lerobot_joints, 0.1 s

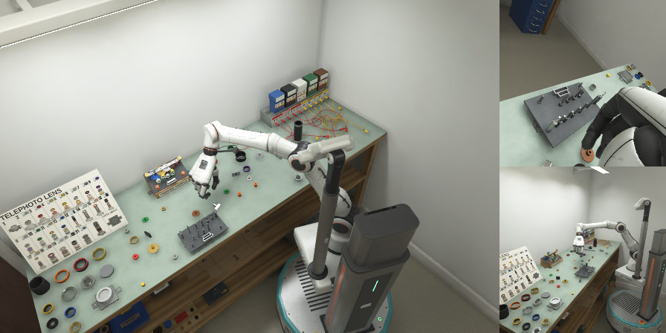R joints -49 29 68 6 102 -124, 347 542 926, -1 0 -100, -75 67 0, 11, tips 24 44 154, 25 90 156, 9 62 105, -16 57 94, -31 55 84. Torso joints 314. Base. Camera -673 519 2110, 69 -12 -72, -23 -97 -7
{"j1.pos": -49.4, "j2.pos": 28.8, "j3.pos": 67.6, "j4.pos": 5.7, "j5.pos": 101.9, "j6.pos": -124.5, "grip.pos": 8, "thumb_x.pos": 24.5, "thumb_y.pos": 43.7, "thumb_z.pos": 154.3, "index_x.pos": 24.6, "index_y.pos": 89.9, "index_z.pos": 156.2, "middle_x.pos": 8.8, "middle_y.pos": 61.5, "middle_z.pos": 104.7, "ring_x.pos": -15.7, "ring_y.pos": 56.7, "ring_z.pos": 93.6, "little_x.pos": -30.9, "little_y.pos": 55.4, "little_z.pos": 84.1, "t1.pos": 313.6, "forward.pos": 0.0, "left.pos": 0.0, "turn_left.pos": 0.0}

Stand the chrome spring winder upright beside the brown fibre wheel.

{"j1.pos": -49.4, "j2.pos": 29.1, "j3.pos": 71.3, "j4.pos": 7.9, "j5.pos": 97.6, "j6.pos": -125.0, "grip.pos": 9, "thumb_x.pos": 24.2, "thumb_y.pos": 43.0, "thumb_z.pos": 154.6, "index_x.pos": 24.0, "index_y.pos": 90.8, "index_z.pos": 156.4, "middle_x.pos": 8.7, "middle_y.pos": 61.7, "middle_z.pos": 105.3, "ring_x.pos": -16.0, "ring_y.pos": 56.8, "ring_z.pos": 93.8, "little_x.pos": -29.9, "little_y.pos": 55.4, "little_z.pos": 84.6, "t1.pos": 313.5, "forward.pos": 0.0, "left.pos": 0.1, "turn_left.pos": 0.0}
